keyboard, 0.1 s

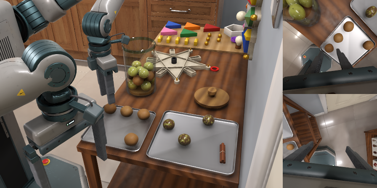R -160 470 401, 0 100 0, -67 0 -74, 128. L -145 554 809, 1 100 1, 50 0 -86, 52. Base. Camera 636, -3 56 83, 100 5 0

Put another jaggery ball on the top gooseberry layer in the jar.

-
